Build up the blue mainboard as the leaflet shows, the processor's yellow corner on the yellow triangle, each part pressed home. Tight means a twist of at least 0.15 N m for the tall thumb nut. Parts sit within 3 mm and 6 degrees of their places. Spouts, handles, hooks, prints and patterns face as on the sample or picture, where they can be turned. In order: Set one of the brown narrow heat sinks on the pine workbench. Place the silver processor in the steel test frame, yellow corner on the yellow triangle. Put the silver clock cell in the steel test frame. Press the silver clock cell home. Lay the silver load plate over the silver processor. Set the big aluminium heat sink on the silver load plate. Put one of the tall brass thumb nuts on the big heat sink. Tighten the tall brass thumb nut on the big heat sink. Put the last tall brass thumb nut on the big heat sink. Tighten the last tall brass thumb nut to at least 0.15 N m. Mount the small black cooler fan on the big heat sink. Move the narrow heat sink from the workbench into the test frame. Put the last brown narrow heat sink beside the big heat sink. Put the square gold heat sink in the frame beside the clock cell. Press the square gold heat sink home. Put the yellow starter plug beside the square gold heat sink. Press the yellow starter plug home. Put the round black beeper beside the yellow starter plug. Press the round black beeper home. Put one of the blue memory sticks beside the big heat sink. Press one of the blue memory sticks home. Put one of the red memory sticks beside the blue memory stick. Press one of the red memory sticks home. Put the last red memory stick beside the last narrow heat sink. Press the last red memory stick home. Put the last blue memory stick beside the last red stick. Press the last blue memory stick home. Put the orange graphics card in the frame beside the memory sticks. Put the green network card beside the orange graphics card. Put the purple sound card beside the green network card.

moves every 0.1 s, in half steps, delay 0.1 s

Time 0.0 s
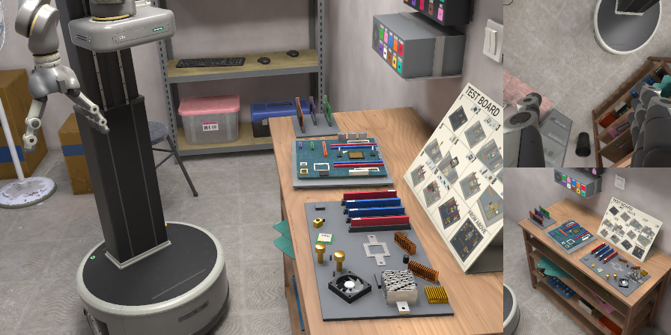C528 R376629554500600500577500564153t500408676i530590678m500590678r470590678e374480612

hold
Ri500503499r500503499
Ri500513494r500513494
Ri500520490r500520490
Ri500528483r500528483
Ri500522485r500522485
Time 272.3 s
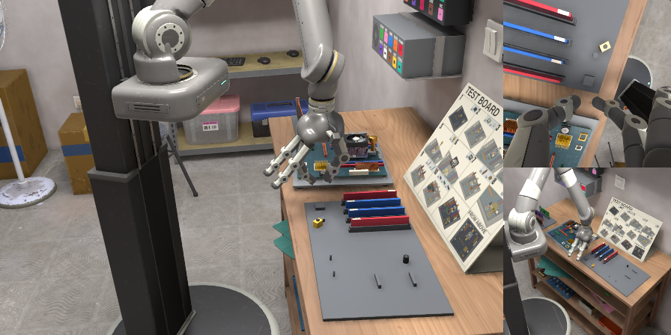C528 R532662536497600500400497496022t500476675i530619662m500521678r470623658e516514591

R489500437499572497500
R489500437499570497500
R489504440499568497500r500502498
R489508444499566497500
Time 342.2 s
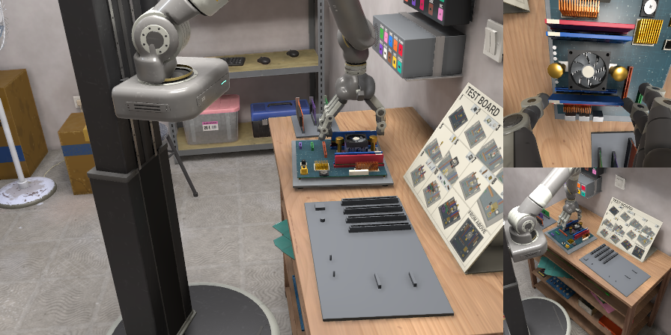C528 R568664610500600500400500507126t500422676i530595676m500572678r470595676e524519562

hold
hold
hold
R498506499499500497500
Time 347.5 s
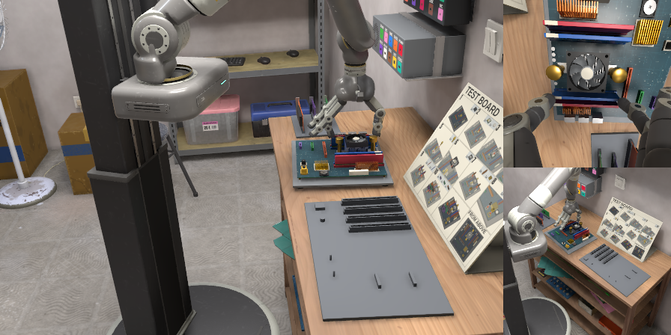C528 R567664609500600500400500507110t500432676i530620661m500565678r470623659e524519562

R500518500i500504496
R498522499i500503497
R499528497m500499501
R498530496m500498502
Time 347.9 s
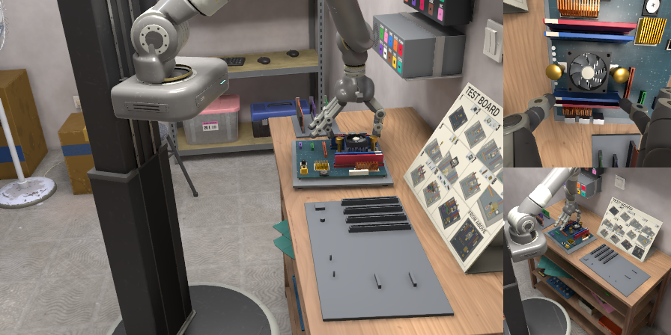C528 R568665609501600500400501507112t500432676i530620661m500567677r470623659e524520563

R497528498i500503497
Rm500496503
Ri500503497
R498528499i500506494
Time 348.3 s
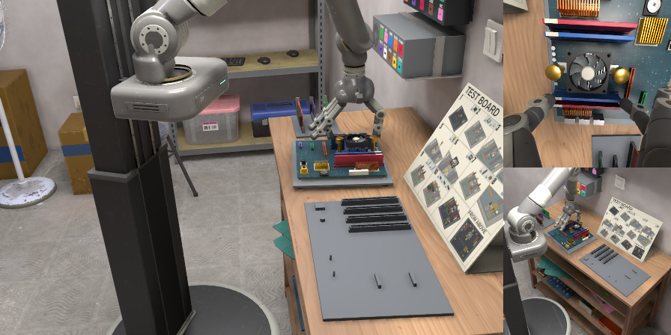C528 R568665609501600500400501507113t500432675i530618663m500568677r470623659e524520563

R498524499t500493501m500502503
R498512499t500492501
R498498499t500491501m500503503
R500480500t500492500m500501501
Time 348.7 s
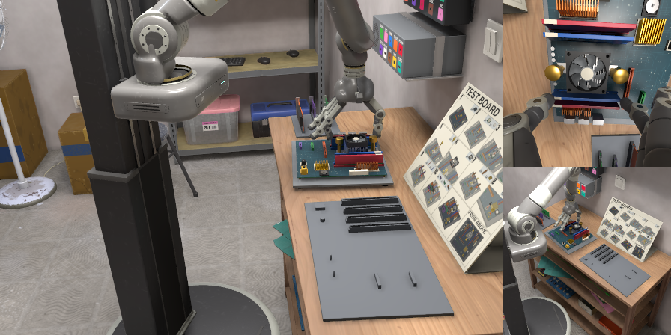C528 R567665609501600500400501507117t500430676i530619662m500571679r470623659e524520563

R501464498t500494500
R500460500t500500499m500500498
R498470499t500502499
R500486500
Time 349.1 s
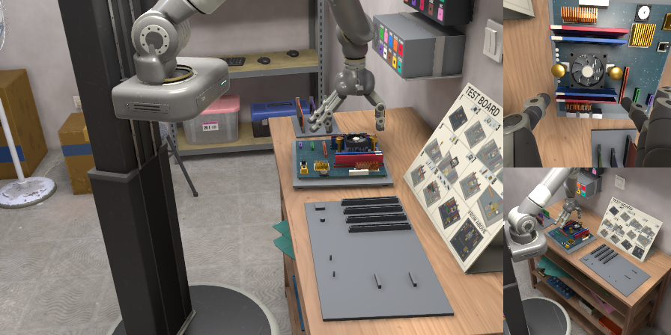C528 R567657609500600500400500507124t500424676i530619662m500571679r470623659e521515561

Rt500502500
Rt500501500
R500500500
Ri500504496m500501500r500502498
Rt500496501i500499501m500504501r500496503
Rt500489502i500488509m500511501r500487510
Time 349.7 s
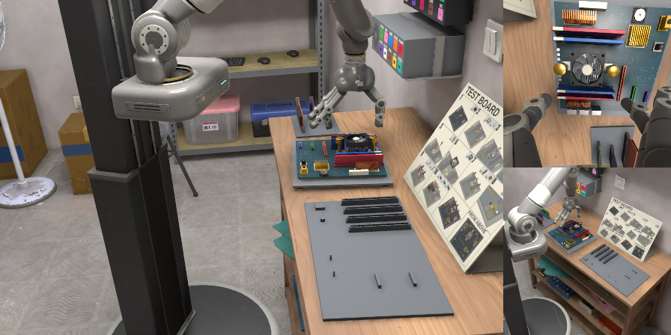C528 R567656609500600499400500507122t500426676i530619662m500571678r470623659e520515561

Rt500488502i500478513m500514500r500477515
Rt500489501i500480512m500511500r500481511
Rt500491499i500486507m500509499
Rt500493498i500491503
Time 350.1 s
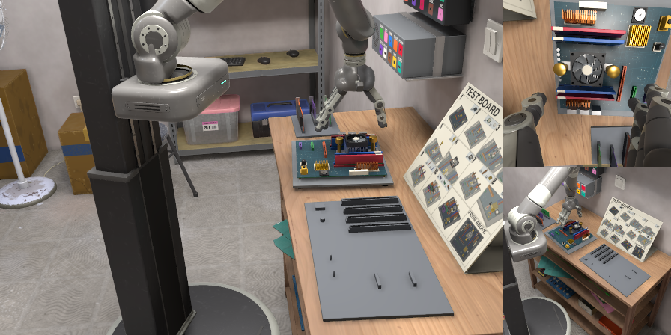C528 R567656609500600499400500507149t500414678i530600675m500586679r470598676e520515561

Ri500494502
hold
R498500503500504500500t500505500i500493500m500494500r500494498
R493498512500518500500t500512500i500488500m500488500r500488498
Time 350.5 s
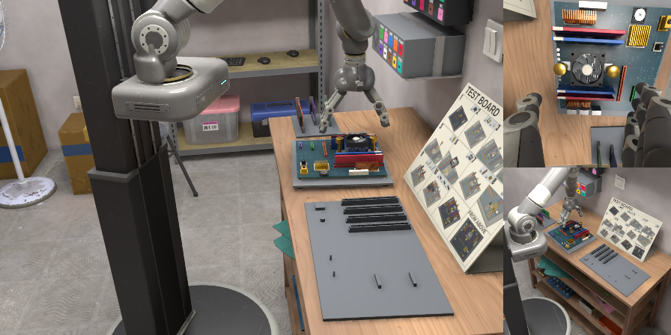C528 R567656609500600499400500507153t500408676i530591678m500591678r470590680e520515561

R487498525500534500500t500512500i500489500m500488500
R480496537501552503500t500510499i500489499m500489499r500495497
R474496547501566503500t500507500i500489500m500489500r500491499
R472496551501572503500t500506500i500489500m500488500r500489500
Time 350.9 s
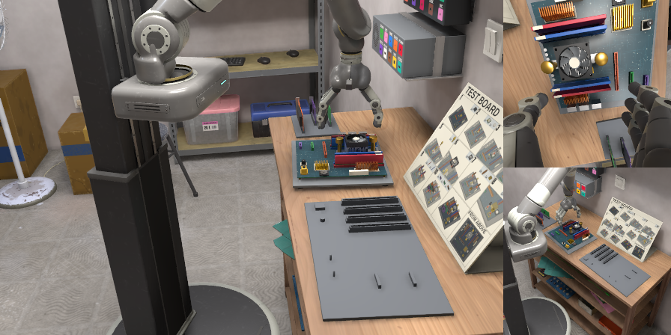C528 R564656614499600500406499533133t500420676i530577678m500577678r470578678e520514566

R470494554503574502500t500506500i500488500m500488500r500488500
R471494552503574502500t500507499i500488500m500488500r500488500
R471496552502574501500t500508499i500488500m500488500r500489500
R469496551502574501500t500508500i500488500m500488500r500488500
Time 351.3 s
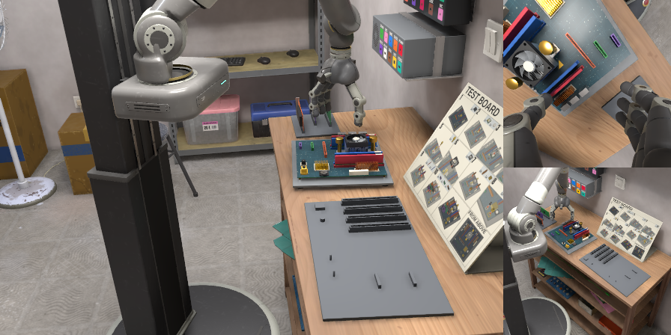C528 R557655627498600503444497583109t500429676i530561678m500560678r470563678e516510579

R469496551503572502500t500509500i500488500m500488500r500488500
R469494551504574500500t500510500i500488500m500488500r500488500
R471494552503574499500t500511500i500488500m500488500r500488500e465484558
R470496554503574499500t500511500i500488500m500488500r500488500e464486560
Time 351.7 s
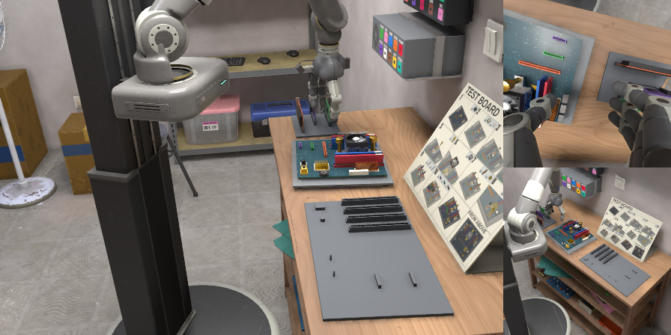C528 R551654638500600505492495600088t500437676i530548678m500548678r470550678e512508587

R468496553503574499500t500511500i500488500m500488500r500488500e462488556
R470496550503574499500t500510500i500488500m500488500r500488500e458490559
R471494552503574499500t500512500i500488500m500488500r500488500e454492561
R470494554504574498500t500512500i500488500m500488500r500488500
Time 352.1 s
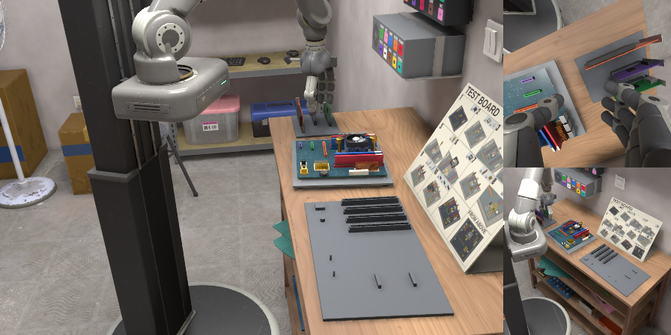C528 R545653650503600506548493588062t500449676i530534678m500534678r470536678e503505601

R468496553502574497500t500512500i500495500m500495500r500489500
R469496551501572498500t500512500i500494500m500495500r500494500
R471498552501572498500t500512500m500497500r500496500
R472504551502572497500t500513500r500498500
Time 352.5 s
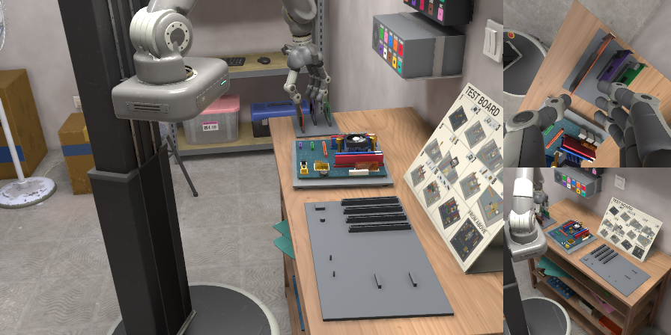C528 R538652662508600505587491548039t500462676i530525678m500524678r470523678e491505615

R473508545500562496500t500502500
R483518529499540497500t500507498i500495499m500495499r500495499
R492524514500520500500t500505500i500499500m500499500r500499500
R498514503500508500500t500509498i500496499m500497499r500496499
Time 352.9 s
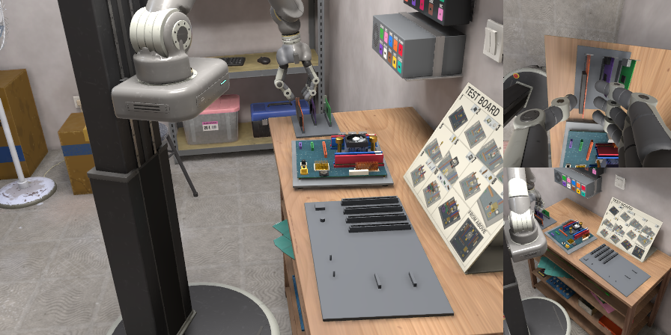C528 R533654671511599500599489505027t500471676i530521678m500521678r470521678e482508627

Rt500500501i500502500m500502500r500502500
Rt500501500
R500500500
R503506499t500501500
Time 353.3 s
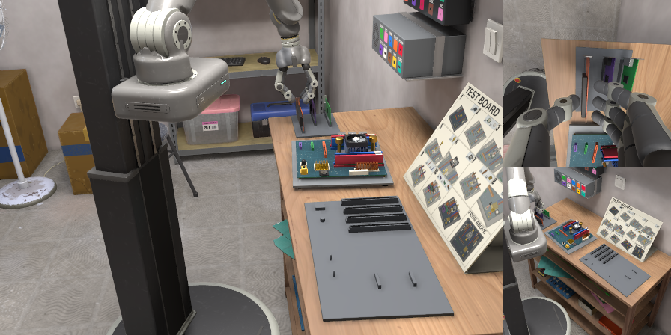C528 R532656672511599500599489501022t500475676i530520678m500520678r470520678e481510629

R500516500
R499528502
R500538500
R500538500503498499500
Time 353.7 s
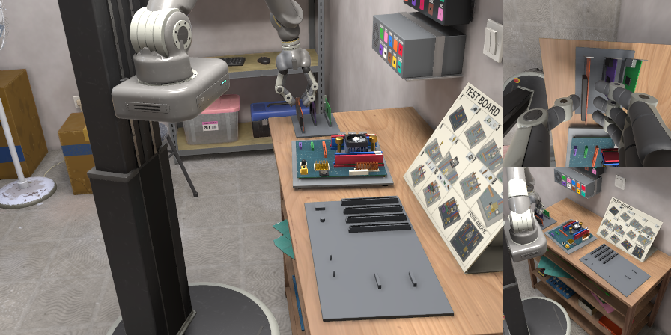C528 R533660672511599500599489501022t500476676i530521678m500521678r470521678e482512630

R498528499
R499516497500500500500
hold
R500502500
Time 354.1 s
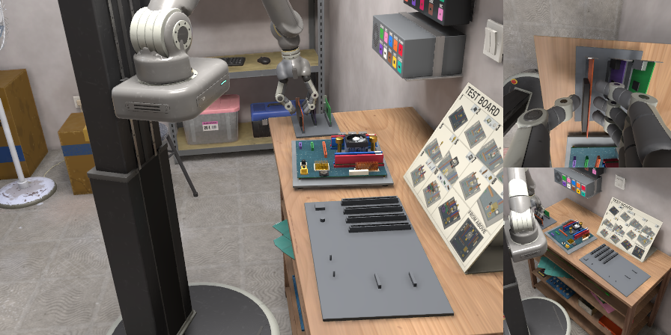C528 R533666672511599500599489502022t500476676i530521678m500521678r470521678e485516633

hold
hold
Rt500504500i500495500m500496500r500495500
hold
Rt500504500m500496500
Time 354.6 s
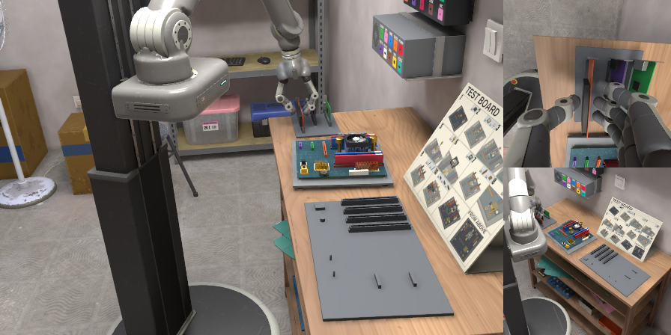C528 R533666672511599500599489502019t500478676i530519678m500520678r470520678e485516633

Rt500504500i500495500m500496500r500495500
Rt500504500i500495500m500496500r500495500
Rt500504500i500495500m500496500r500495500
Rt500499500i500499500m500496500r500495500
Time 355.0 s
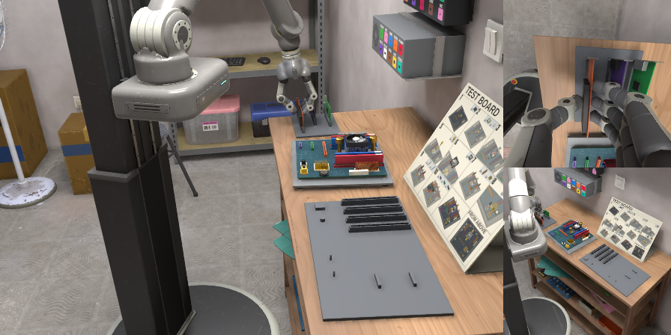C528 R533666672511599500599489502011t500481676i530515678m500516678r470515678e485516633

Rm500495500r500500499
Rt500509497i500494498m500496499r500495498
Rt500523490i500488495m500491496r500489495
Rt500534482i500482492m500485492r500482492
Rt500534481i500481491m500483492r500482492
R500494500r500481492
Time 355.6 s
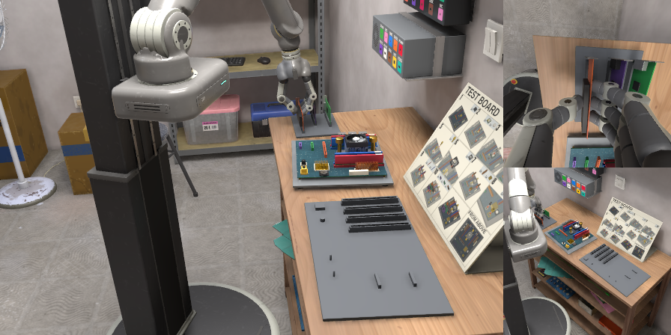C528 R533666672511599500599489502006t500484675i530513678m500513678r470512678e485516633

R500476500t500532482
R501460491
R506458466m500483492
R512466442500502500500
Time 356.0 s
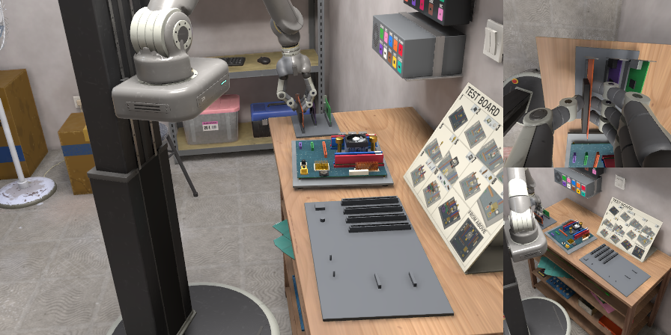C528 R533661670511599501599489502006t500484675i530513678m500513678r470512678e483511628

R515478420500504500500
R516484407500504500500
R517486401
R520488397498504499500
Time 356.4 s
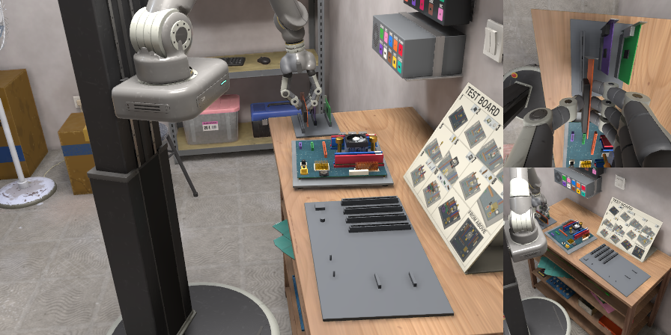C528 R536657655512599501599488500006t500484675i530513678m500513678r470512678e485505621

R519490395498506499500
R518490396
R520490397500504500500
R518492399
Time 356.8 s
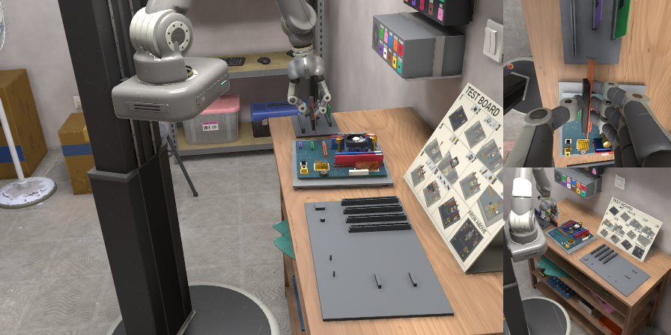C528 R540654632512599500599488497005t500484675i530513678m500513678r470512678e489499608

R516496407498504499500
R513504424
R509520454
R502526480499502502500
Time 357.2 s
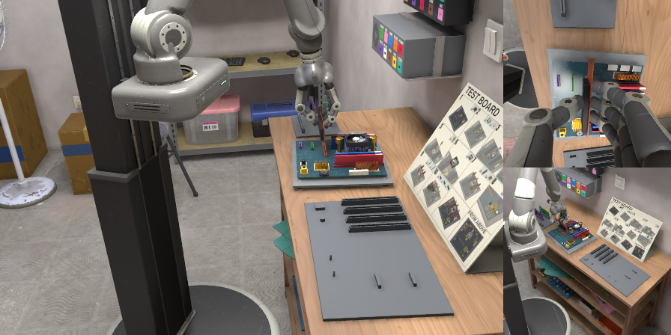C528 R544654611513599500599487495005t500484675i530513678m500513678r470512678e494496597

R500516496
hold
hold
hold
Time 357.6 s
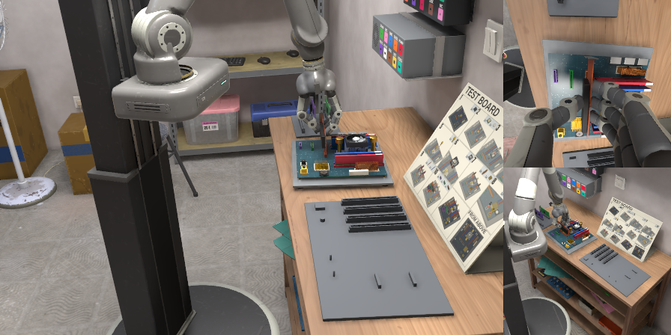C528 R544658609512599500599488494005t500484675i530513678m500513678r470512678e497499596

R503502499499500502500t500533481i500480491m500482491r500481491
R504504498500500504500
R504508498t500534480m500481491r500480491
R503510499
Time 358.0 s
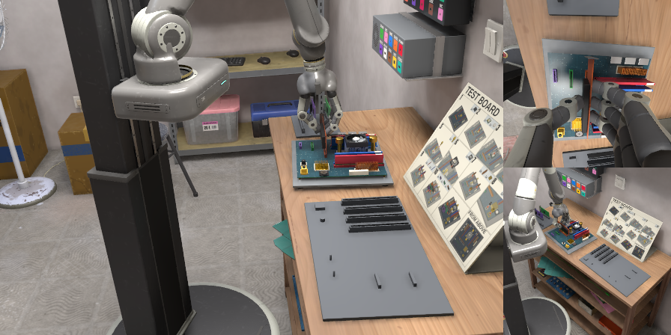C528 R544658609511599499599489494005t500484675i530512678m500512677r470512678e498499596

R499510502
R498510499
R500512500
R500516500
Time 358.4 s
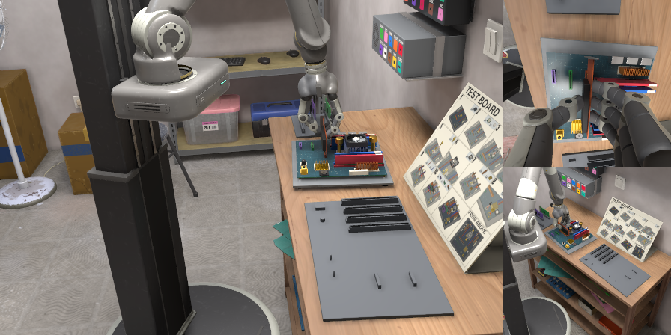C528 R545660608511599500599489494005t500484675i530512678m500512677r470512678e500501596

R498520499
R497524501
R497526501
R497528501
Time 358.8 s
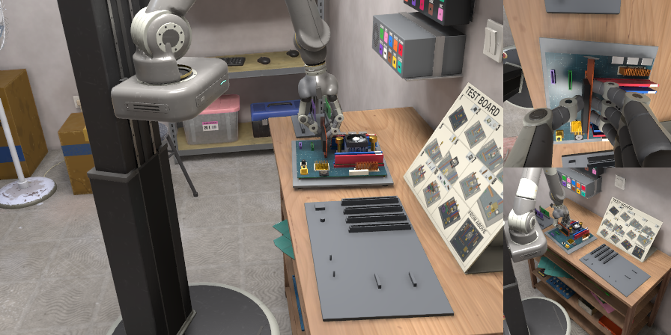C528 R545661608511599500599489494005t500485674i530513678m500513677r470512678e501501597

hold
hold
R498512499t500518492i500489496m500490496r500490496
R498502499t500501500i500499500m500499500r500499500
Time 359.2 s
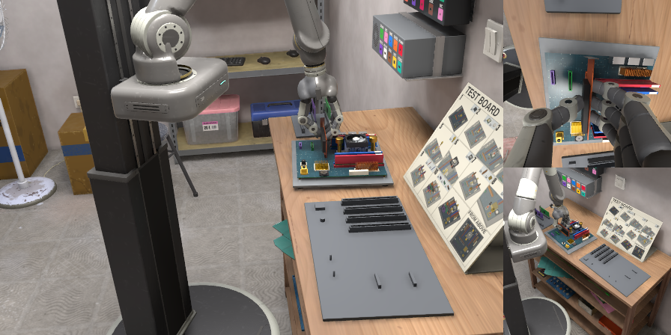C528 R545662609511599500599489494005t500485674i530513678m500513677r470512677e501502597

R498500499t500499500i500501500m500501500r500501500
Rt500498500i500502500m500502500r500502500
Rt500498500i500503500m500503500r500503500
hold
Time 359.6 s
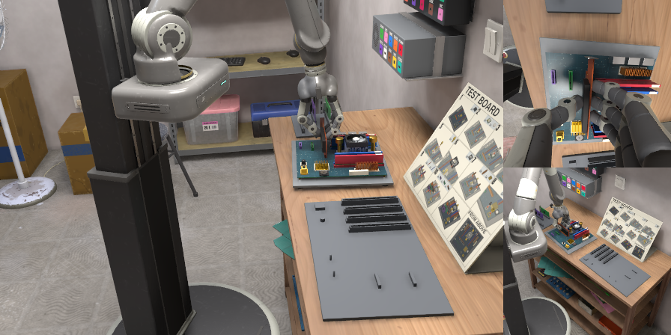C528 R545661609511599499599489494010t500482675i530515678m500515678r470515678e500502597

Rt500499500
R500498500i500503500m500502500r500503500
R500488500t500499500m500502500
R500476500m500502500
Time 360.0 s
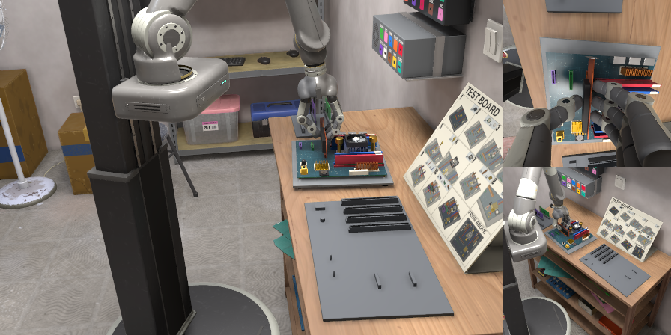C528 R544661608510599499599490494014t500481675i530518678m500517678r470518678e501502597

R500466500t500498501
R498460499m500501500r500501500
R500464500
R500474500
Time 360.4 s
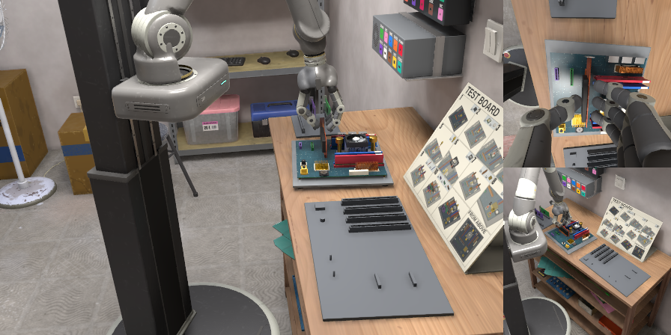C528 R544652609511599500599489494017t500479676i530519678m500519678r470519678e494496594

R500488500
hold
hold
R503500518t500503500i500497500m500497500r500497500
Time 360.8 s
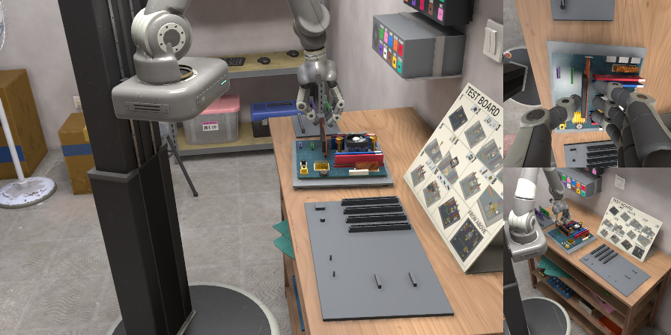C528 R544651609510599499599489494017t500479676i530519678m500519678r470519678e493495593

R507500539500498500500t500508497i500496499m500497499r500496499
R513500564t500502500i500498500m500498500r500497500
R517498585500498500500t500509497i500495499m500496499r500495499
R518498595501496498500t500498501i500500501m500500501r500500501
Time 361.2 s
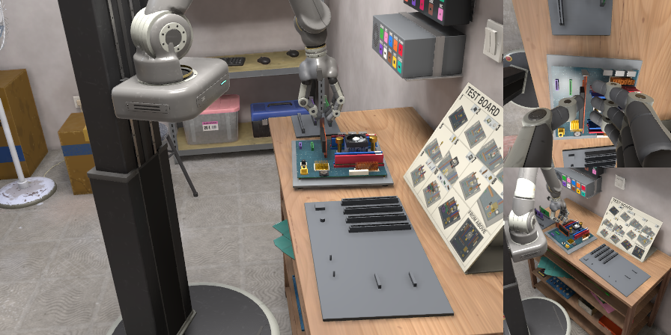C528 R547651619510599499599490495011t500483675i530516678m500517677r470516678e493497598

R519500597501496498500i500501500
R520500596500496500500
R521498597i500501500r500501500
R520498598501498498500
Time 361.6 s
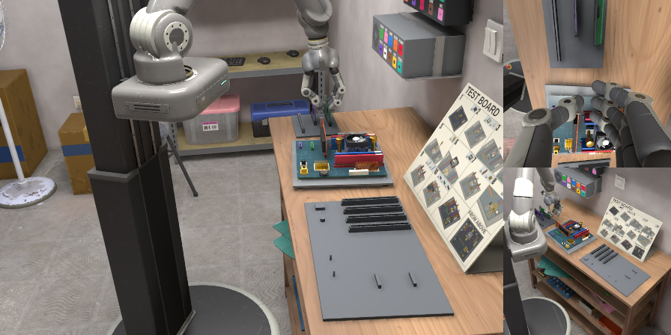C528 R551651641511599499599489498011t500482675i530516678m500516678r470516678e493502609

R519498597501496498500
R518500595501496498500
R519502593501496498500
R517506585
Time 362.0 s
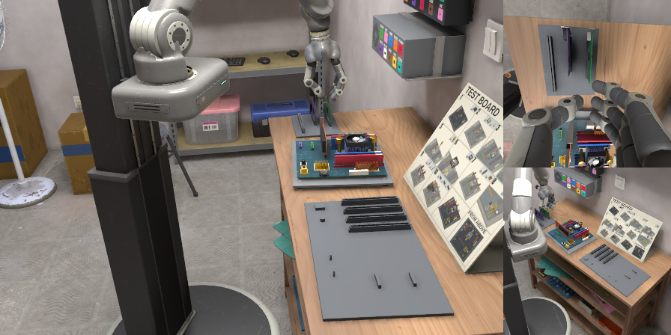C528 R555650663511599500599489500012t500482676i530517678m500517678r470516678e493510619

R515510572502498501500
R509518547
R505524522501498498500
R500516507
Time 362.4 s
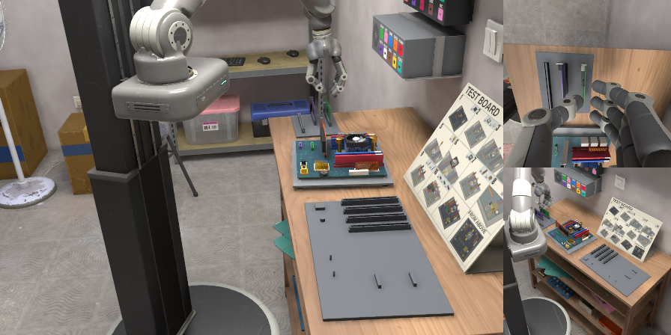C528 R558654677511599500599489502012t500482676i530517678m500517678r470516678e496520628

hold
hold
R501500498
hold
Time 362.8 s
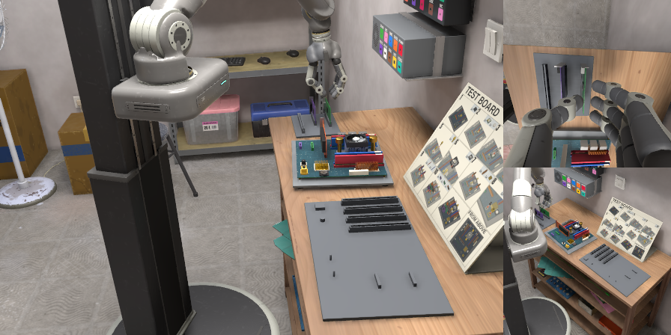C528 R558655677511599500599489502012t500482676i530516678m500517678r470516678e496520628

hold
R500514500
R500528500
R500538500502502501500
R500538500
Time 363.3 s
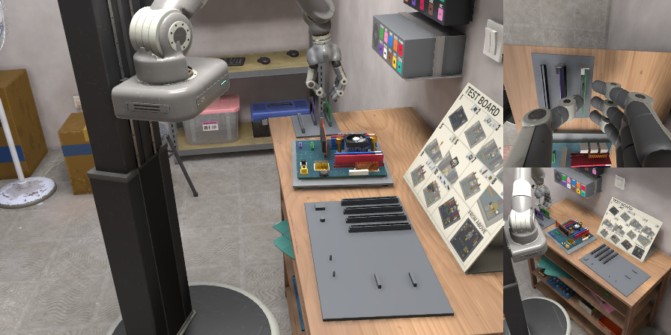C528 R558658677511599500599489502012t500482676i530516678m500517678r470516678e497522629

R499528497500500500500
R499518497
R500508500
hold
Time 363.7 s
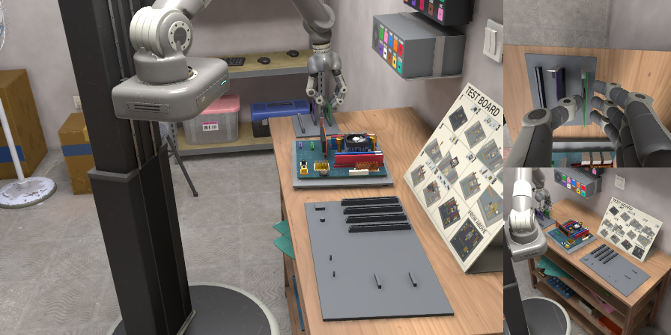C528 R558665677511599500599489501012t500482676i530516678m500517678r470516678e498526630

hold
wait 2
Rt500504500i500495500m500494500r500495500
hold
Rt500504500i500495500m500494500r500495500
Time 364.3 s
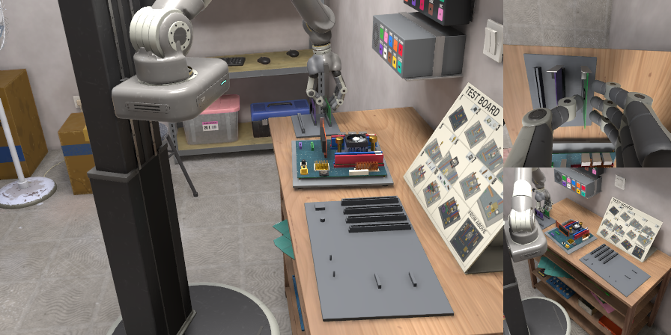C528 R558665677511599500599489501008t500483676i530515678m500514678r470515678e499526631

Rt500504500i500495500m500494500r500494500
Rt500504500i500495500r500494500
Rt500504500
R500490500t500505497i500497498m500496498r500497498
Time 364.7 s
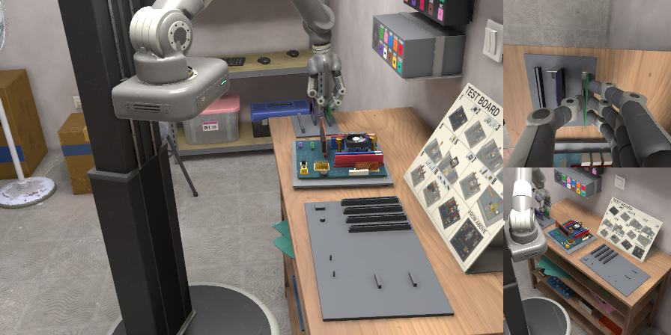C528 R558665677511599500599489501000t500486676i530509678m500509679r470509679e499526631

R500472500t500518491i500491496m500489495r500491495
R499454495t500529482i500485492m500483491r500485491
R493442484t500532481i500483492m500482491r500483492
R488442465500502500500m500482491
